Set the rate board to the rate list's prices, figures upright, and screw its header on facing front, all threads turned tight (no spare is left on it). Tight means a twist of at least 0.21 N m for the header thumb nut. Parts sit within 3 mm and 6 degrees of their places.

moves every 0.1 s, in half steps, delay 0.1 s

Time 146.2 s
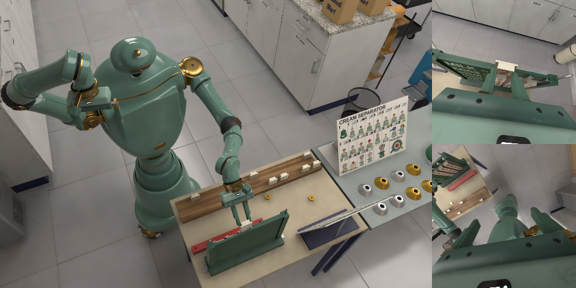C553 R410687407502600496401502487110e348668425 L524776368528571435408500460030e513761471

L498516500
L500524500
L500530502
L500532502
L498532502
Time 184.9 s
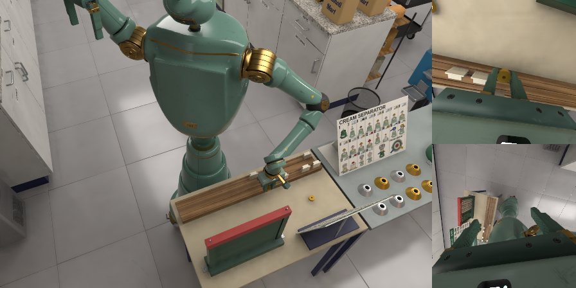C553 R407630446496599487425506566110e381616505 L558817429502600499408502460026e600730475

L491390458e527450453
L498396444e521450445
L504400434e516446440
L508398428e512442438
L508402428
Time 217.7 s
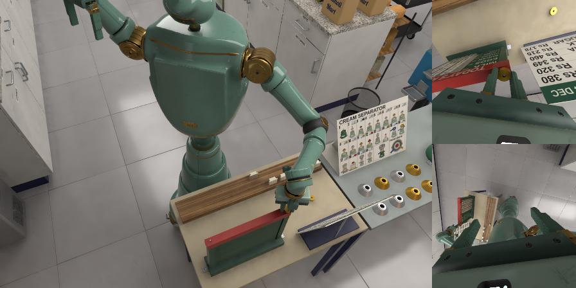C553 R407630446496599487425506566110e381616505 L564771379502600501600498492026e591729443

hold
hold
L500500500500504500520
hold
hold
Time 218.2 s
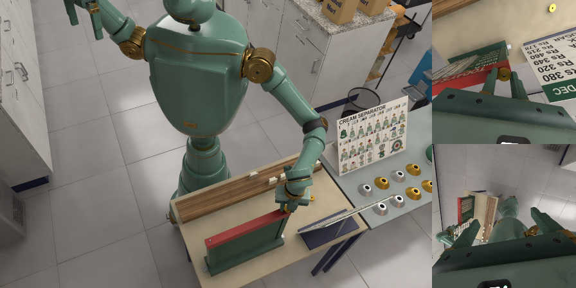C553 R407630446496599487425506566110e381616505 L564771379502600501599499489043e591729443

hold
L500494502500500500500
L500478502502498500500
L502462504502488500500
L514462512502458500500e528464503
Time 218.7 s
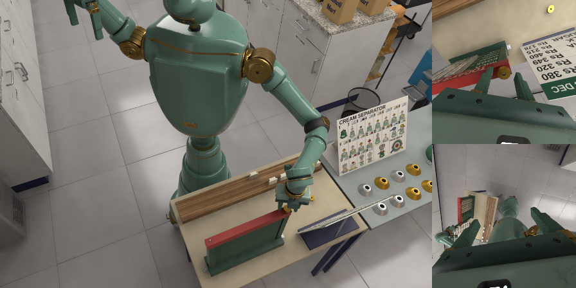C553 R407630446496599487425506566110e381616505 L564768379502600501599499490046e592728442

L529474521502426500500e537462519
L537488527500408502500e541462529
L539496527500404502500e539464535
L537500527500406500500e533466533
L537504529502404500500e529472537
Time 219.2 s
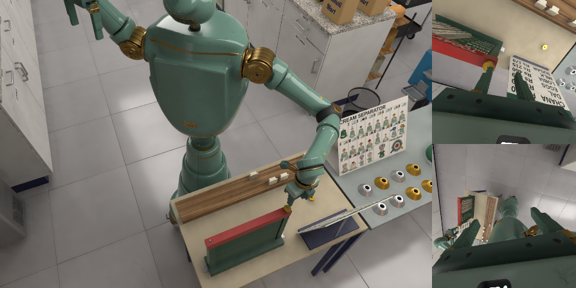C553 R407630446496599487425506566110e381616505 L571763384500600501585499553046e601718448

L537516533502404500500e521486541
L535526535500406498500e515498546
L533540541500404498500e507516554
L531554545500406500500e498530556
L529564549500406500500e492536562
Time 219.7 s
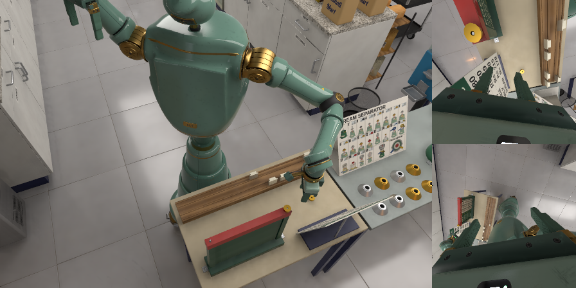C553 R407630446496599487425506566110e381616505 L582770395501600500500500600046e606716461

L529572553502404500500e486540566
L532574555502404500500e480542567
L533574553500406498500e474542565
L540580555500402498500e468544565
L550584555500400500500e462544561
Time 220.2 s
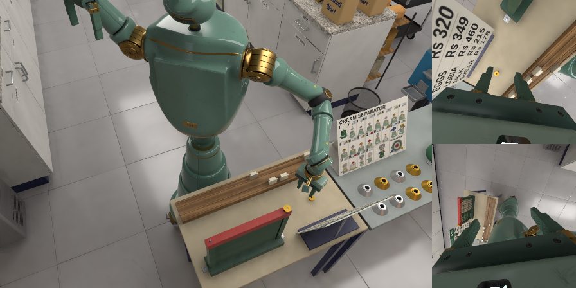C553 R407630446496599487425506566110e380616505 L591790410501600500421501561046e602727479

L560588556500400500500e456544555
L568592556500404498500e453542545
L565592550500414498500
L561594544500424498500
L543590527498450498500
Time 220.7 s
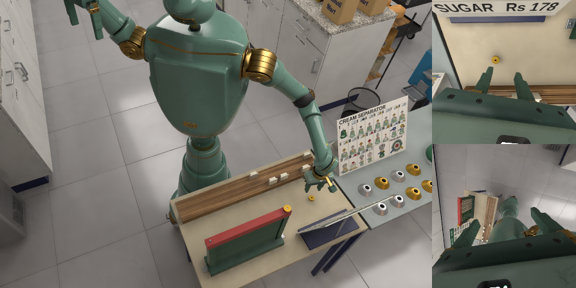C553 R407630446496599487425506566110e381616505 L608816426502600502403502476046e590739491

L520580511498476498500
L506560504
L500536498
L500516496
L500504498
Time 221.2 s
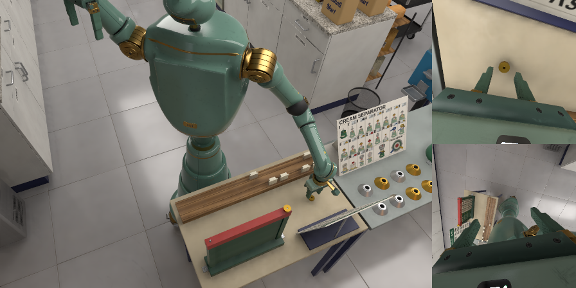C553 R407630446496599487425506566110e381616505 L612832430502600501409503459046e584745487

L500500498
hold
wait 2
L502516498
L504532496
L502538498
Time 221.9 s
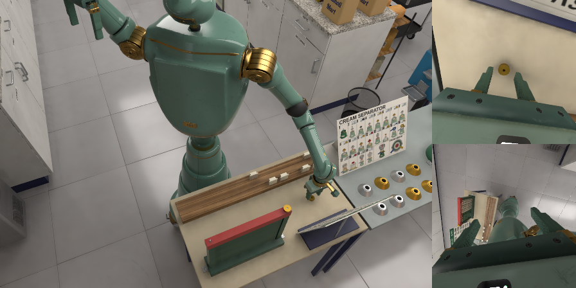C553 R407630446496599487425506566110e381616505 L612835429503600501409503460046e583745486

L500536500
L500522502500500500500
hold
hold
L500500500500500500469
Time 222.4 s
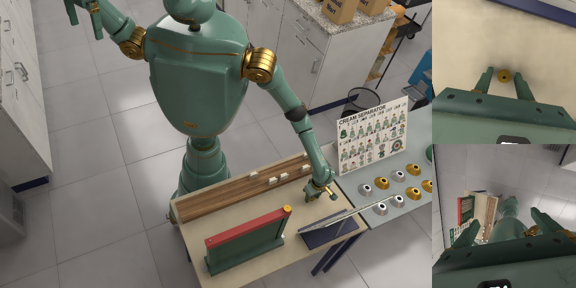C553 R407630446496599487425506566110e381616505 L612841429502600501408503460046e582747481

hold
hold
hold
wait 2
L500478500
L496452498
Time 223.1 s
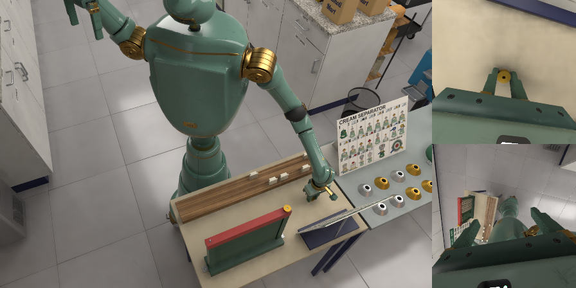C553 R407630446496599487425506566110e381616505 L612842429502600501408503460026e582747481

L474428493500498500500
L448410485
L419412478e493498530
L399426473
L393430465
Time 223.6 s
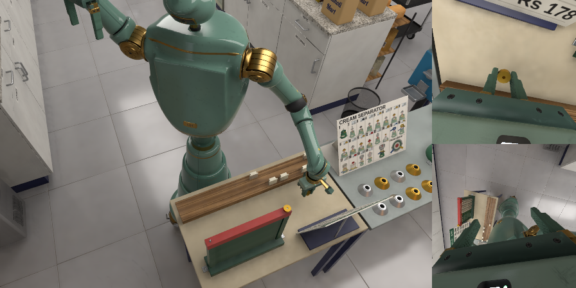C553 R407630446496599487425505566110e381616505 L600820425503600501409503459026e583745490

L393432461
L395430457
L399430455502502502500
L401430449e482518434
L404432445e480516423
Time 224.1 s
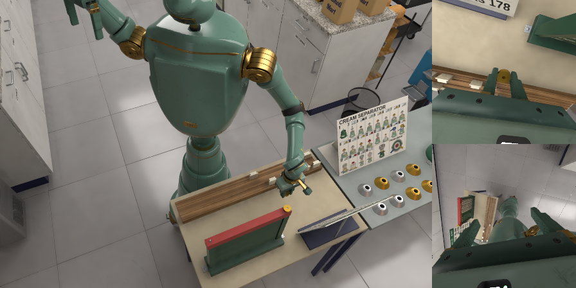C553 R407630446496599487425505566110e380616505 L574803414503600501409503459026e580748484

L404432443500500502500e484510410
L402430441e491496398
L402428441e519466381
L404428445e526444371
L406432447e508438372
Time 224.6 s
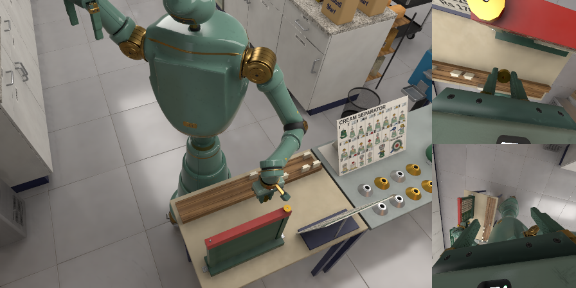C553 R407630446496599487425506566110e381616505 L545783395503600500409503459026e578747458

L406432445e487436374
L406434441e463442383
L404440433e443444392
L406456421500500502500e417460408
L409470408e394478427
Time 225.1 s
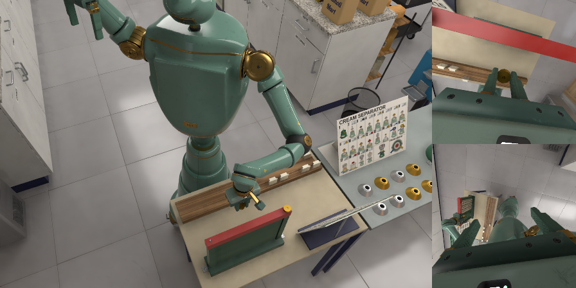C553 R407630446496599487425505566110e381616505 L519767377502600500409502459026e573731425

L413484402e378486443
L415492400e371480454
L424496412e381472463
L438500428
L463510457
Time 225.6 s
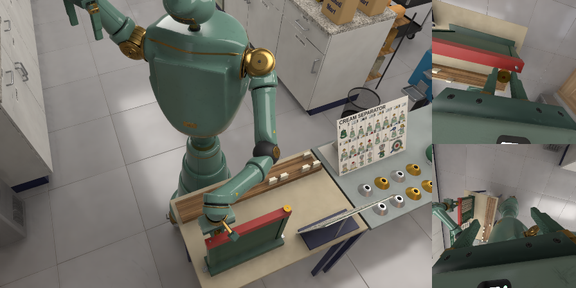C553 R407630446496599487425505566110e380616505 L499765355502600502409503459026e541724409

L486516482
L498514496
L500506500
hold
hold
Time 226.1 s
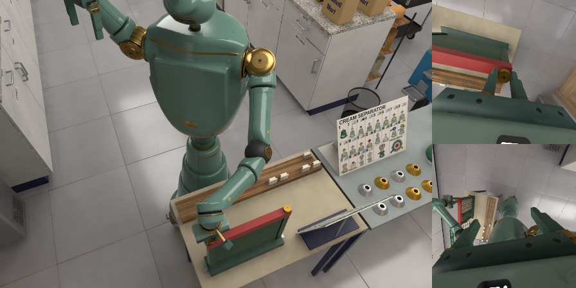C553 R407630446496599487425505566110e380616505 L494768349502600501409502459026e533721407

hold
hold
hold
L500500502
L496502504
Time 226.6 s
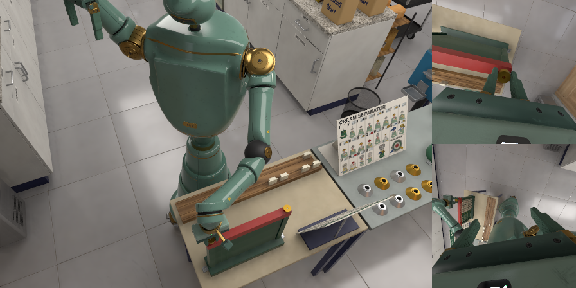C553 R407630446496599487425506566110e380616505 L494768349502600501409502459026e533721407

L496504504
L496506504500498500500
L498508502
L500508502
L500510502
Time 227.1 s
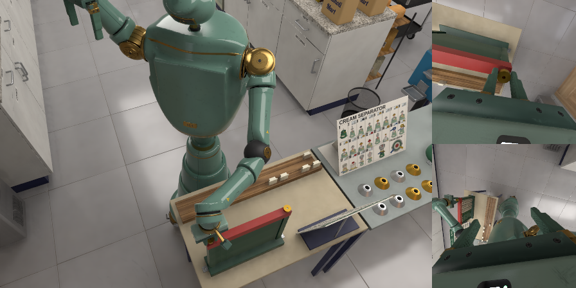C553 R407630446496599487425506566110e380616505 L494770349502600501409502458026e533722408

L500510500
L500508500
L500498500
hold
hold
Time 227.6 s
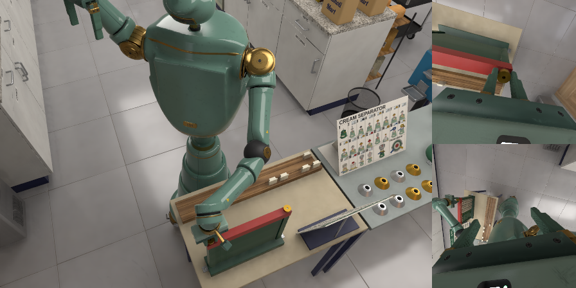C553 R407630446496599487425506566110e380616505 L494772350502600501409502458026e533722408

hold
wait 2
L498498500500544500500
L498498502500588500500
L498498502500604500500
L500498502502604498500
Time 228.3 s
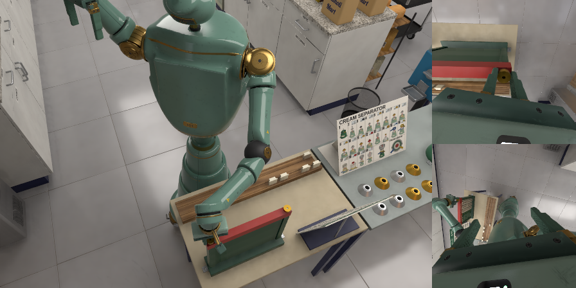C553 R407630446496599487425506566110e380616505 L494772350502600500401502489026e533722408

L500498502502604498500
L500498502500604498500
L500498502500604498500
L500498502500604498500
L502498502500604498500
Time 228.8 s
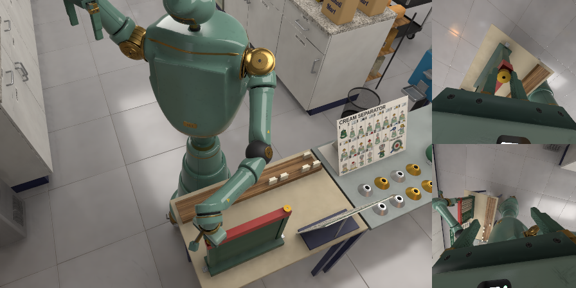C553 R407630446496599487425506566110e380616505 L493772350501600501437500578026e534721408

L502498502500604498500
L502498502500602498500
L502498502500604498500
L502498502500604498500
L504498502500602498500
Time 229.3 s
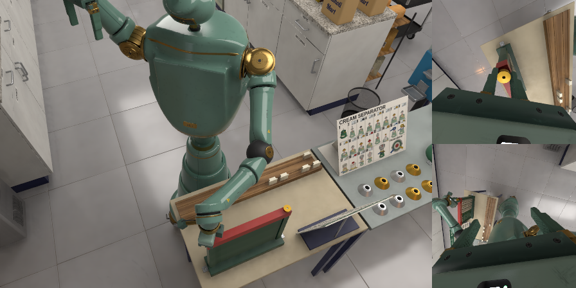C553 R407630446496599487425506566110e380616505 L493772350501600501531499595026e535721407

L504498502500604498500
L504498500500604498500
L504498500500604498500
L504498500500604498500
L504498500502602498500
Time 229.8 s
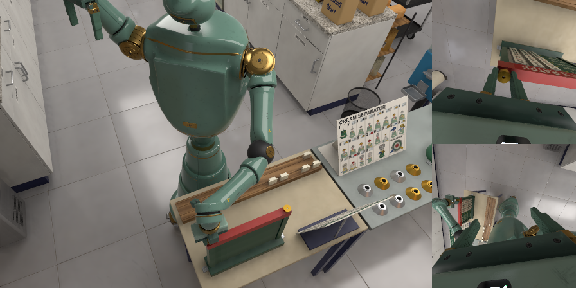C553 R407630446496599487425506566110e380616505 L493772350501600501593499536026e536720407

L504498500502604498500
L502498500500604498500
L502498498500602498500
L502498498500602498500
L502498498500588498512
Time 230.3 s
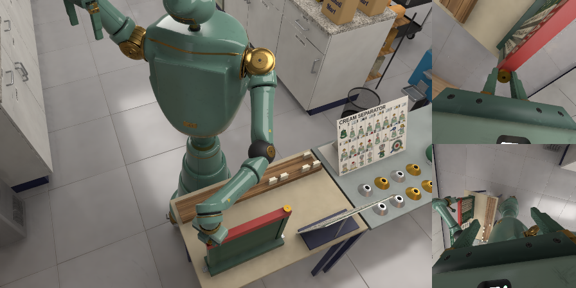C553 R407630446496599487425506566110e380616505 L494772350501600501581500441026e536720407

L502498500500516498500
L500498500498436500500
L500500502498402500500
L500500502500394500500
L498500502500392500500
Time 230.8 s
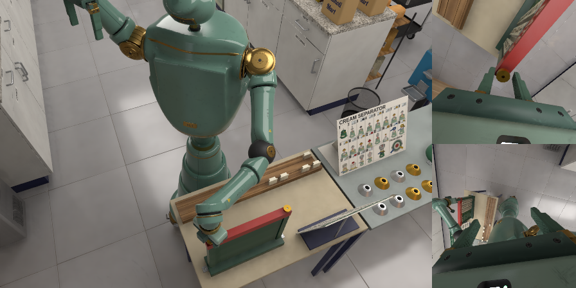C553 R407630446496599487425506566110e380616505 L494772350502600501579499439038e536720407

L498500502498394500500
L500500502498396500500
L502498500500394502500
L500498500500394502500
L498500500500394500500
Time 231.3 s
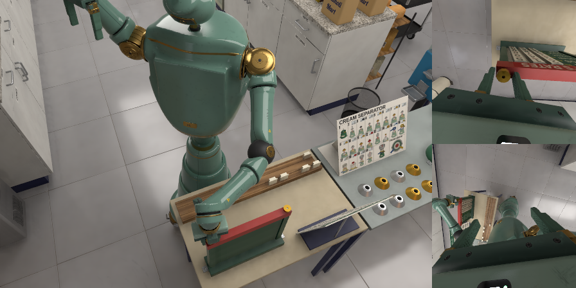C553 R407630446496599487425506566110e380616505 L494772350502600501594498535038e536720407

L498500502498394500500
L500498500498392500500
L502498500500394500500
L500498500500394500500
L500500500500394500500
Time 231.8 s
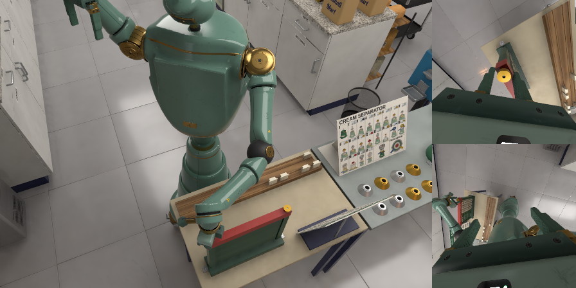C553 R407630446496599487425506566110e380616505 L494772350502600501520499598038e535720407

L500500500498394502500
L500498500498394502500
L500498502500394500500
L500500502500394500500
L500500500500394502500
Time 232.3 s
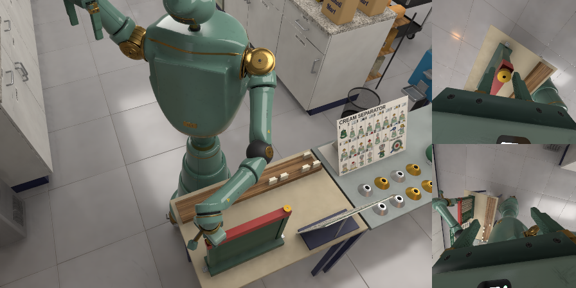C553 R407630446496599487425506566110e380616505 L494772350502600501427501569038e535721407

L500498500500394502500
L502498500498394500500
L502500500498396500500
L500500502500394502500
L500500502500392502500
